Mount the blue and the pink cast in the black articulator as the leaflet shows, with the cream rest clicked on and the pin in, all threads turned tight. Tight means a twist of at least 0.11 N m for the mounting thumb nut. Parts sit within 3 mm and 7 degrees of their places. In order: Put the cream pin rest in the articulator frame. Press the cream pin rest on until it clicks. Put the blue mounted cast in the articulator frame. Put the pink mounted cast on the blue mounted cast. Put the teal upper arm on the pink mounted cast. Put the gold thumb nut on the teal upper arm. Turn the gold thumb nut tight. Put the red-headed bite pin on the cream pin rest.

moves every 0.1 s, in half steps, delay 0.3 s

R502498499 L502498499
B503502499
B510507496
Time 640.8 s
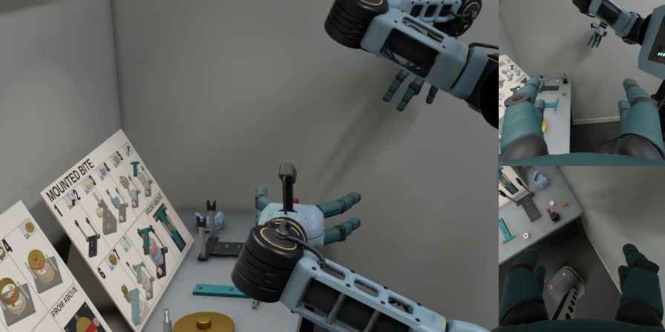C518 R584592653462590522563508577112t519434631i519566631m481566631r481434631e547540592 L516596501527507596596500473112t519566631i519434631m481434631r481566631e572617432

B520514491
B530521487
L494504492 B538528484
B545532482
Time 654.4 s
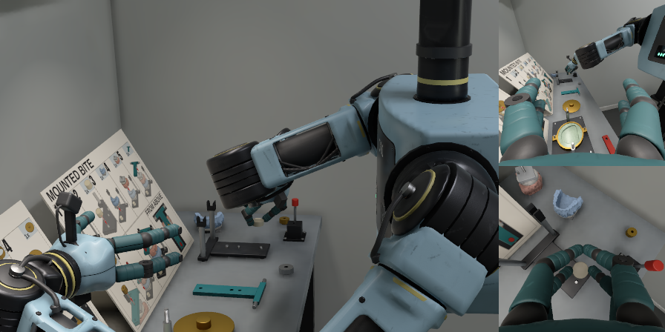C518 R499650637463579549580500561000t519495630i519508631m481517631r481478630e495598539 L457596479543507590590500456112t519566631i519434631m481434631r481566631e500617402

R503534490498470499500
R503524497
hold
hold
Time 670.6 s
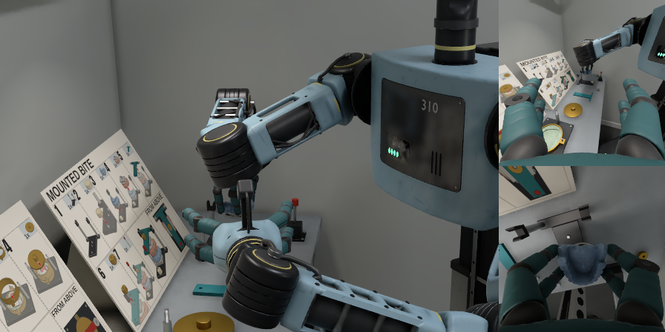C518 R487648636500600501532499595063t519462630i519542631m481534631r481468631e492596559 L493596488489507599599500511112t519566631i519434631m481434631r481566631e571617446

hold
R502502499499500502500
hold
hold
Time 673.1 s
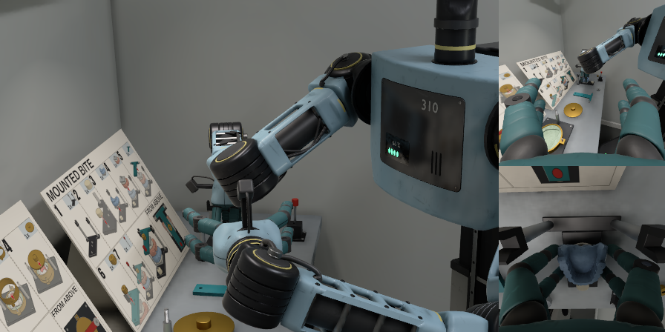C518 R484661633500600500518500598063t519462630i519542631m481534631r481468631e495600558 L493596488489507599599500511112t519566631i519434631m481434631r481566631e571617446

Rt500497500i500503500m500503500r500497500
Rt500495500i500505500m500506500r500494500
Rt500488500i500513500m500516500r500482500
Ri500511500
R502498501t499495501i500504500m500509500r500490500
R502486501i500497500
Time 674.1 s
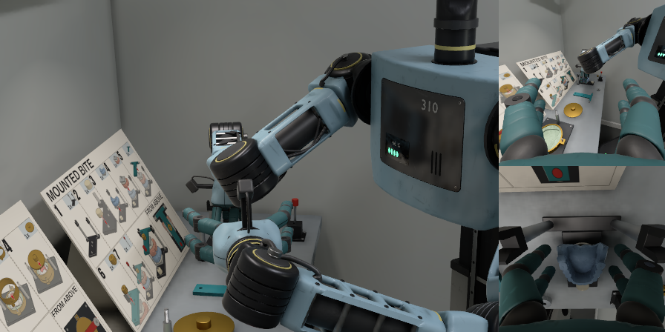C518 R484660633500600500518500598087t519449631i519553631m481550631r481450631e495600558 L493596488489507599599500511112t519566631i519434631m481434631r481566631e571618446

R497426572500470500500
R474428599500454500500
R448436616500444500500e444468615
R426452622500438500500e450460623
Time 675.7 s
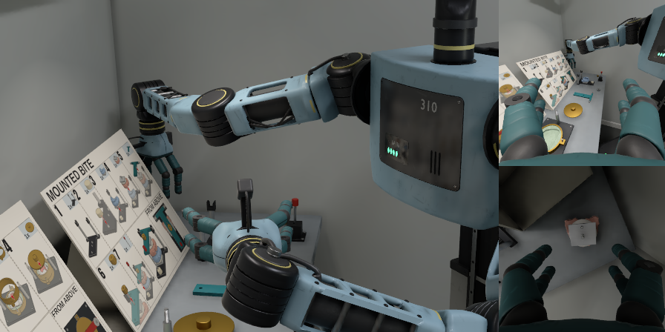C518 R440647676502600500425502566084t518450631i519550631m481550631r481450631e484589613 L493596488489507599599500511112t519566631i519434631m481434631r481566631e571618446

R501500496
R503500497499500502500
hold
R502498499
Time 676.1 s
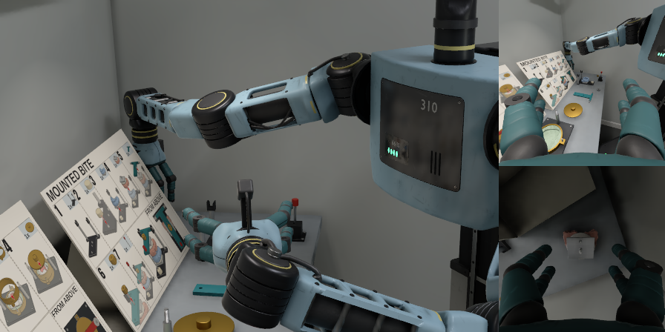C518 R437650673501600500420500561084t518450631i519550631m481550631r481450631e484590613 L493596488489507599599500511112t519566631i519434631m481434631r481566631e571618446

hold
Rt500505500i500495500m500495500r500506500
R502508499t500510500i500490500r500510500
R505518497i500496500m500495500r500505500
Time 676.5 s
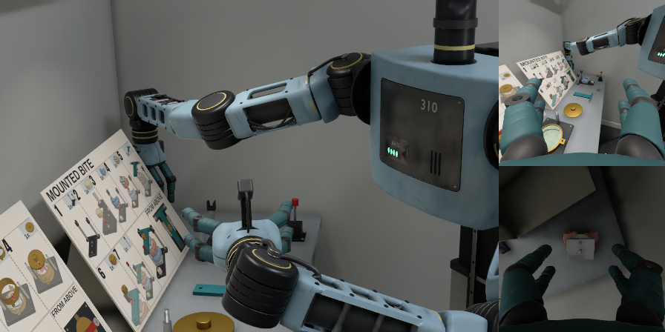C518 R437650673500600500420500561084t518450631i519550631m481550631r481450631e484590612 L493596488489507599599500511112t519566631i519434631m481434631r481566631e571618446

R505534497t500504500i500496500m500495500r500505500
R505544497t500502500i500496500m500495500r500503500
R505542497t500503499m500495500r500505500
R504532499t500514498i500479498m500480498r500520498
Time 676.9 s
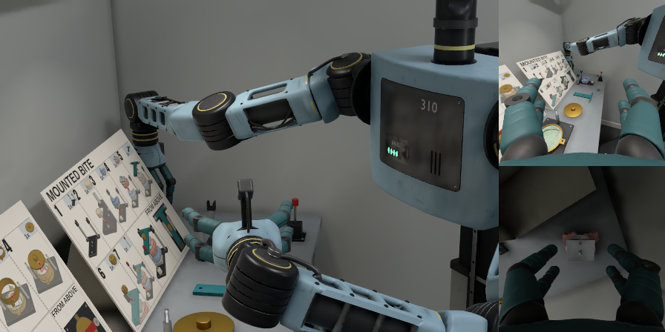C518 R437652673500600500420500561069t518459631i519544631m481546631r481456631e484591612 L493596488489507599599500511112t519566631i519434631m481434631r481566631e571618446

R502518499t500505500i500492500m500491500r500508500
R502506499t500496500i500503500m500502500r500496500
Rt500492501i500509500m500508501r500491500
Rm500507500
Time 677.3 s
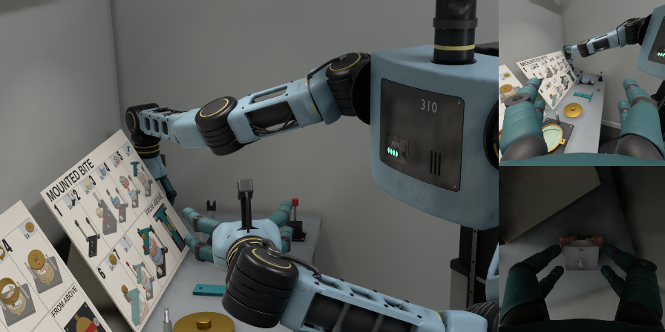C518 R437659672500600500420500561049t518467630i519532631m481532631r481468631e485594614 L493596488489507599599500511112t519566631i519434631m481434631r481566631e571617446

Rt500498500i500503500m500503500r500497500
hold
hold
hold
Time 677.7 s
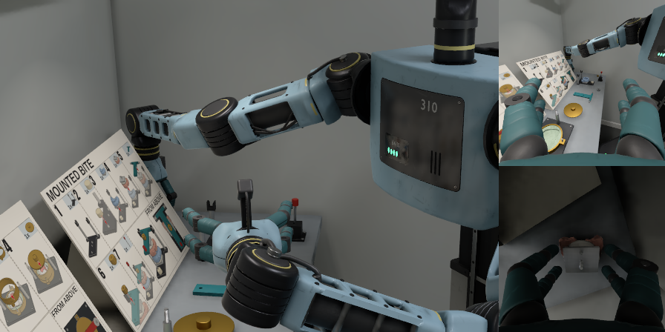C518 R437660672500600500420500561065t518460631i519540631m481540631r481459631e486594614 L493596488489507599599500511112t519566631i519434631m481434631r481566631e571618446

R505496497
hold
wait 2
Rt500505500i500495500m500495500r500505500
hold
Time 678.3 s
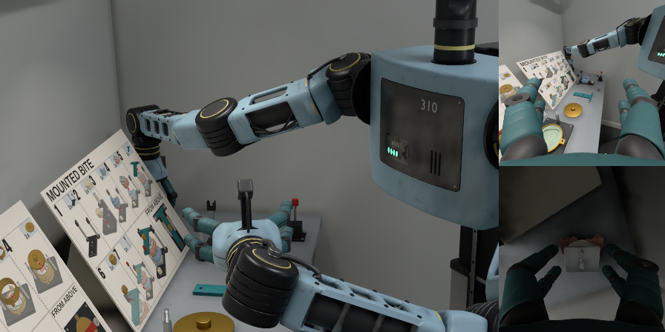C518 R437660672500600500420500561065t518460631i519540631m481540631r481459631e485594613 L493596488489507599599500511112t519566631i519434631m481434631r481566631e571618446

Rt500505500i500495500m500495500r500505500
Rt500505500i500495500m500495500r500505500
Rt500505500i500495500m500495500r500505500
Rt500505500i500495500m500495500r500505500
Rt501500500i500495500m500501500r500505500
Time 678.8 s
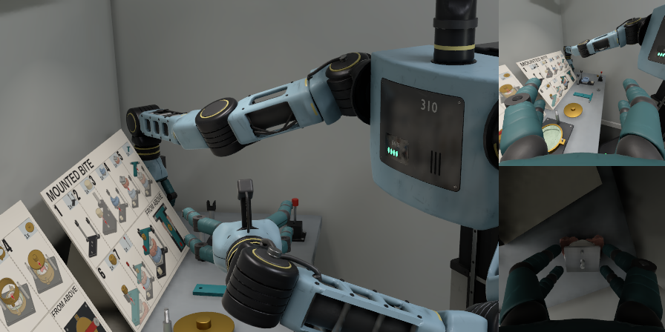C518 R437660672500600500420500561055t518465631i519536631m481535631r481464631e485594613 L493596488489507599599500511112t519566631i519434631m481434631r481566631e571618446

Rt500504499i500494499m500494499r500506499
Rt500513498i500481496m500481496r500518496
Rt500521494i500470490m500468490r500529490
Rt500522493i500466488m500466488r500533488
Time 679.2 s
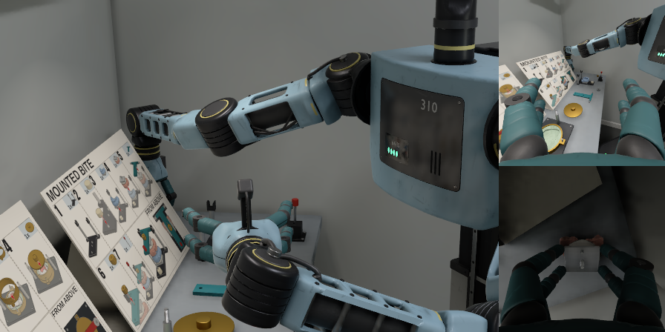C518 R437660672500600500420500561049t519467631i519533631m481534631r481468631e485594613 L493596488489507599599500511112t519566631i519434631m481434631r481566631e571618446

Rr500532489
Rt500520494
Rt500513497i500476491m500476491r500523492
Rt500514496i500475490m500475490r500524491
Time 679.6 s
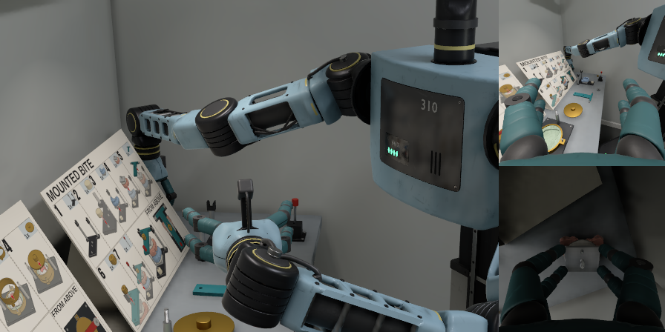C518 R437659672500600500420500561042t519472630i519530631m481530631r481471630e485594613 L493596488489507599599500511112t519566631i519434631m481434631r481566631e571617446

hold
hold
R501494498500502500500
R502478499500508500500
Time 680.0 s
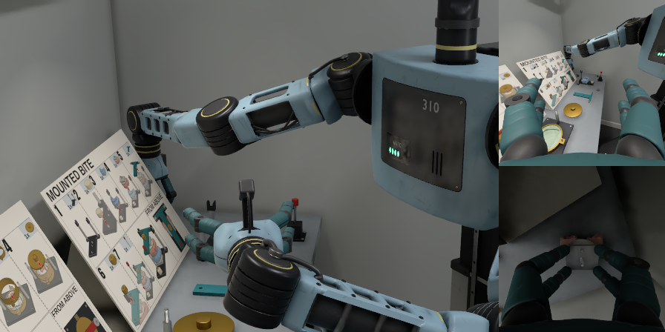C518 R437658672500600500421500561033t519476629i519525630m481525630r481476629e485594613 L493596488489507599599500511112t519566631i519434631m481434631r481566631e571617446

R505450504500522500500
R515422507500538500500
R529394507500556500500
R543380503500570500500
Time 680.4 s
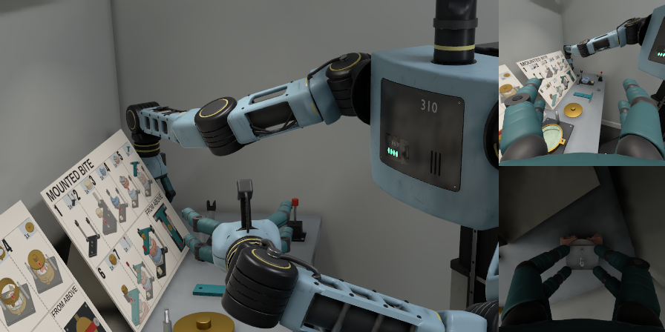C518 R437656672500600500424500564033t519476629i519525630m481525630r481476629e485593612 L492596488489507599599500511112t519566631i519434631m481434631r481566631e571618446

R561378491500578500500
R580390478500580500500e481468438
R591424463500574500500
R594462453498566499500e492492424
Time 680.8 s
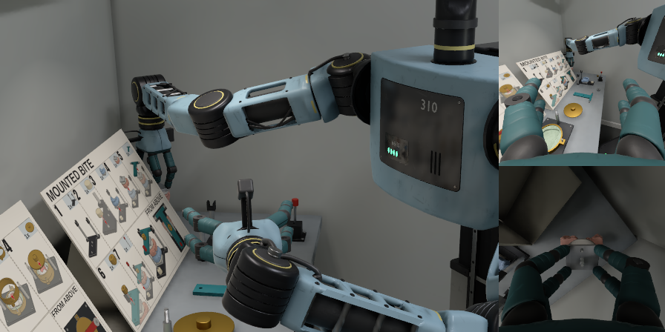C518 R443637673500600500452500588033t519476629i519525630m481525630r481476630e481587607 L493596488489507599599500511112t519566631i519434631m481434631r481566631e571618446

R576494456498550499500e494490436
R552510468499536498500e497492453
R529512481e499496475
hold
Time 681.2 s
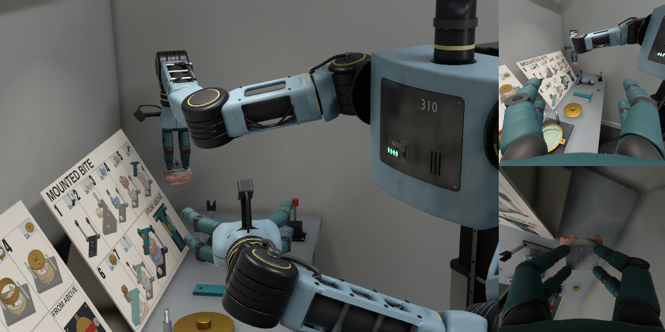C518 R458628667498600500490499600033t519476629i519525630m481525630r481476630e479585594 L493596488489507599599500511112t519566631i519434631m481434631r481566631e571618446

hold
hold
hold
hold
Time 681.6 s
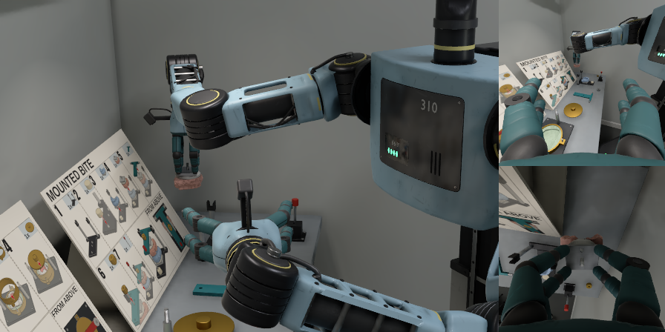C518 R461630664500600500499500600033t519476629i519525630m481525630r481476630e479584591 L493596488489507599599500511112t519566631i519434631m481434631r481566631e571618446

R502498499 B498507496
B495520490
B491534482
B488545477
B486553473
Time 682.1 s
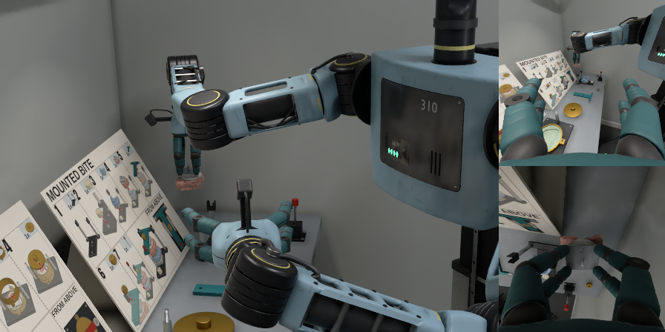C518 R462631664500600500499500600033t519476629i519525630m481525630r481476630e480584590 L493596488490507599599499511112t519566631i519434631m481434631r481566631e571618445

B485558471
B484558470
B485555471
B487548474
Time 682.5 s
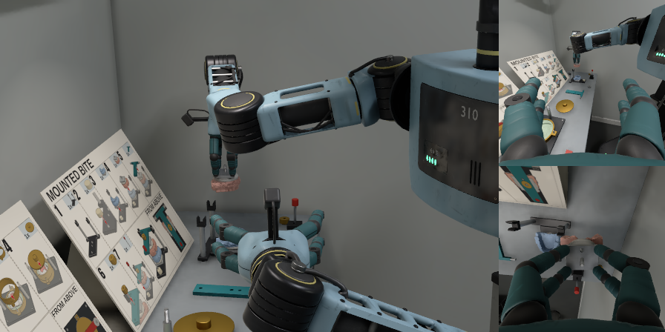C518 R490629655500600500508500600033t519476629i519525630m481525630r481476630e501584580 L505596476498507600600500502112t519566631i519434631m481434631r481566631e579618427

B490539479
B493527486
B497513494
hold
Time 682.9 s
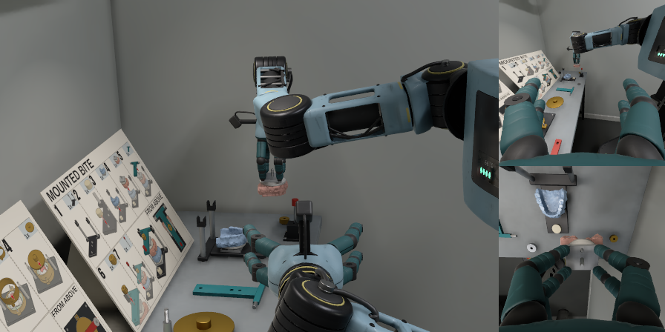C518 R511629646500600500515500599033t519476629i519525630m481525630r481476630e515585573 L514596467505507600600500495112t519566631i519434631m481434631r481566631e583617415

hold
hold
hold
hold
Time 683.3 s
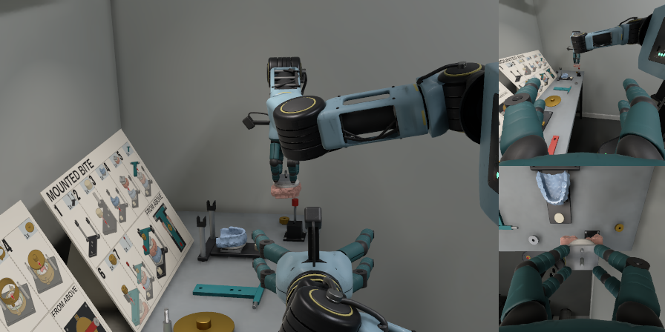C518 R515630644500600500517500599033t519476629i519525630m481525630r481476630e521585569 L515596465507507600600500493112t519566631i519434631m481434631r481566631e584617409

hold
hold
hold
hold
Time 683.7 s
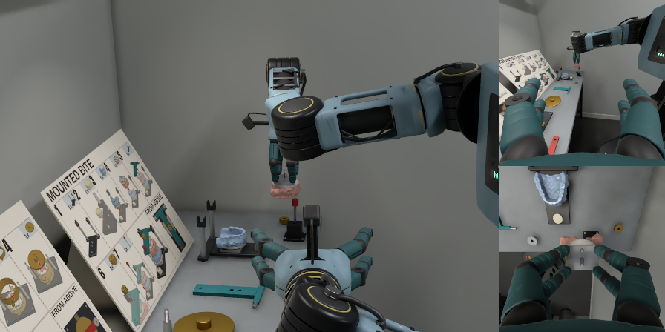C518 R516630644500600500517500599033t519476629i519525630m481525630r481476630e520584569 L515596465507507600600500493112t519566631i519434631m481434631r481566631e584618409

hold
hold
hold
R492500493
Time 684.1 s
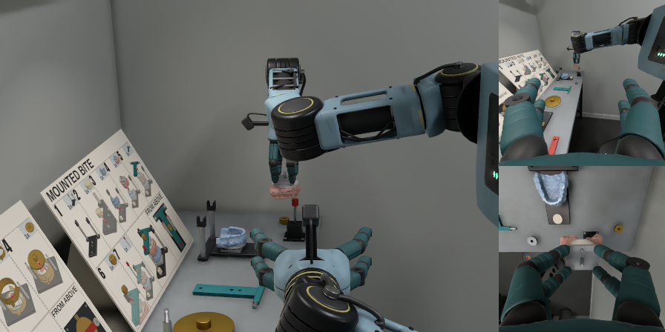C518 R515630644500600500517500599033t519476629i519525630m481525630r481476630e520585569 L515596466507507600600500493112t519566631i519434631m481434631r481566631e584618409

R476504489
R451510477
R427516465
R401522455
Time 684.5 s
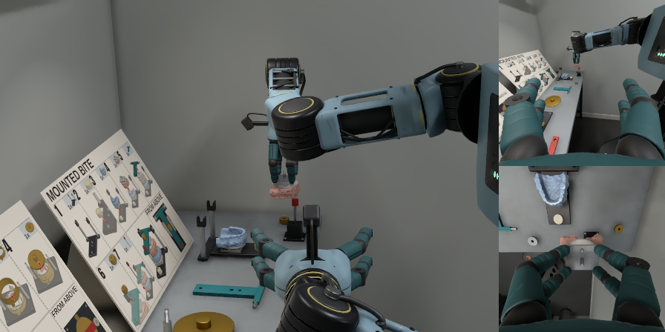C518 R514630644500600500517500599033t519476629i519525630m481525630r481476630e520585568 L515596465507507600600500493112t519566631i519434631m481434631r481566631e584618409

R385528451
R391538454
R407548461
R442550476
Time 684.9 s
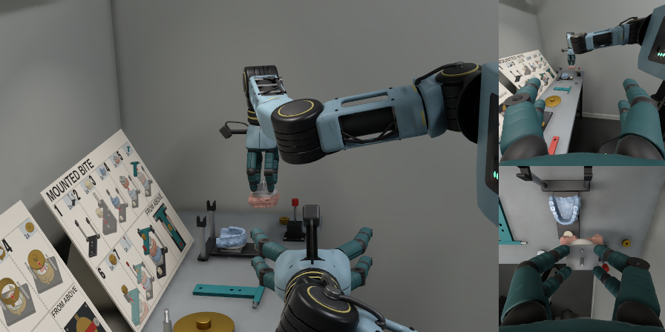C518 R498634637500600500517500599033t519476629i519525630m481525630r481476630e520585564 L515596465507507600600500493112t519566631i519434631m481434631r481566631e584618409

R472544489
R494526498
hold
hold
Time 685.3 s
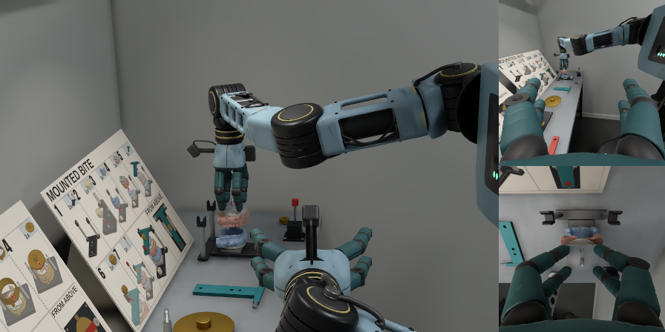C518 R486643633501600500517500599033t519476629i519525630m481525630r481476630e521587565 L515596465507507600600500493112t519566631i519434631m481434631r481566631e584618409

hold
R502498499
R504502499
R505506497
R505508497
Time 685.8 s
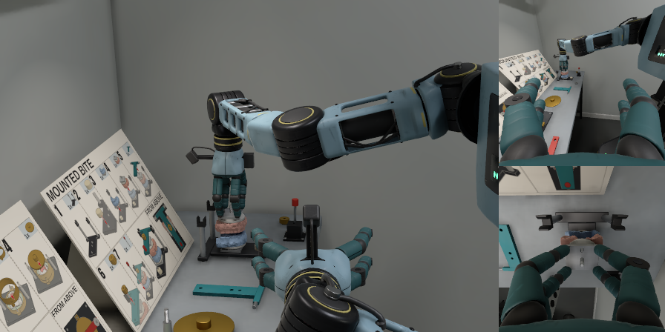C518 R486644633500600500517500599033t519476629i519525630m481525630r481476630e521588565 L515596465507507600600500493112t519566631i519434631m481434631r481566631e584618409

R503508497
R502506499
R502502499
hold
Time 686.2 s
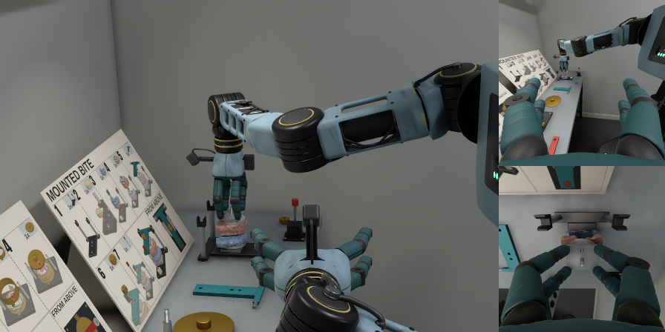C518 R486646633500600500517500599033t519476629i519525630m481525630r481476630e521589565 L515596465507507600600500493112t519566631i519434631m481434631r481566631e584618409

hold
Rm500475491
Rt500507498i500484495m500484495r500516495
R502500499t500494501i500501500m500501500r500498500
Rt500485502i500514501m500514501r500486501
Rt500483502i500517501m500517501r500483501
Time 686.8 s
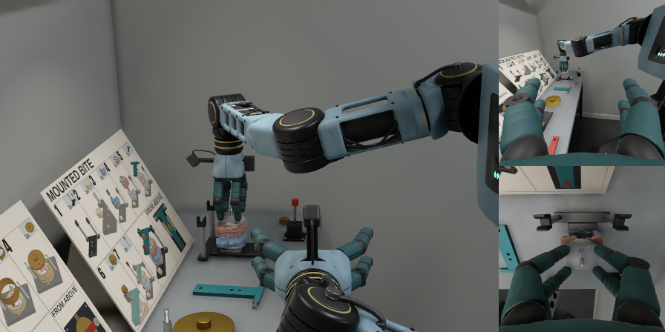C518 R486646633500600500517500599033t519476629i519525630m481525630r481476630e521589565 L515596465507507600600500493112t519566631i519434631m481434631r481566631e584618409

Rt500486501i500519501m500519501r500482501
Rt500496500i500509500m500509500r500491500
R502496499i500502500m500502500r500498500
R504484499
R504470499i500498500m500498500
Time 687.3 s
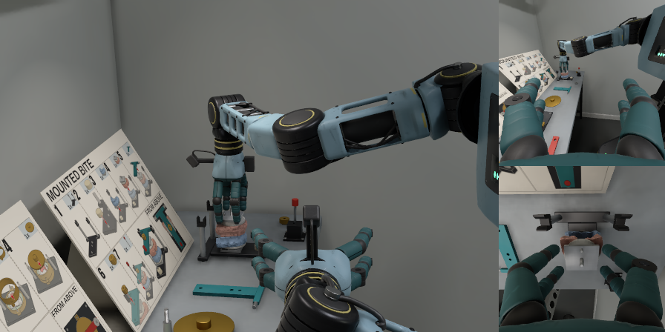C518 R486646633500600500517500599066t519459631i519541631m481541631r481460631e521589565 L515596465507507600600500493112t519566631i519434631m481434631r481566631e584618409

R502460499500492500500
R502458494500480500500e495480496
R502460486500462500500e493478488
R501462475500446500500e496488478
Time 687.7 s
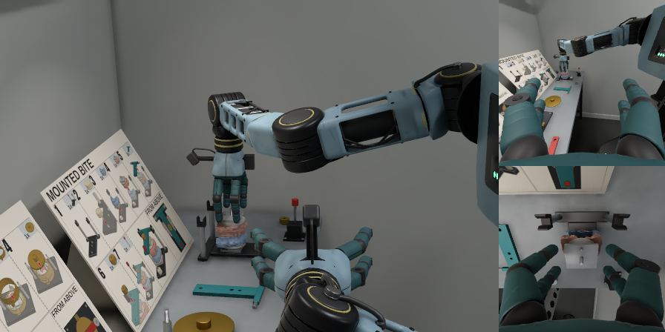C518 R486644633500600500517500599066t519459631i519541631m481541631r481459631e521588564 L515596465507507600600500493112t519566631i519434631m481434631r481566631e584618409

R502466459500426500500e496494463
R500472444500410500500
R501484435500400500500
R500496431500396500500
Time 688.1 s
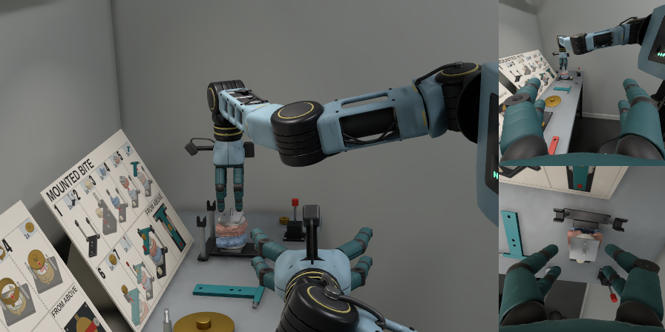C518 R486638631500600500498500600065t519459631i519540631m481540631r481459631e520585562 L515596465507507600600500493112t519566631i519434631m481434631r481566631e584618409

R500506431498396499500
R500512431498396499500
R499518433498396499500
R499520435500396500500
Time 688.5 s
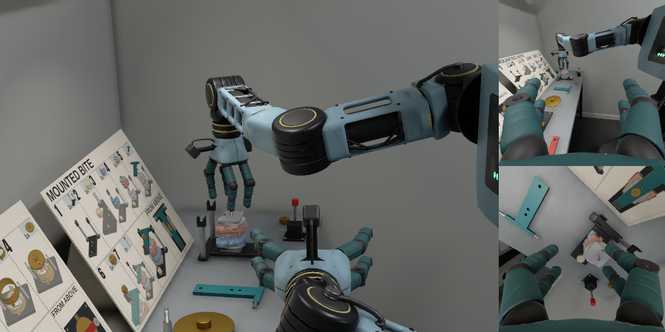C518 R485635620499600500439499579065t519459631i519540631m481540631r481459631e521587550 L515596465507507600600500493112t519566631i519434631m481434631r481566631e584618409

R499524435500396500500e519522451
R498528437500396500500
R498530439500396500500
R499534441500396500500
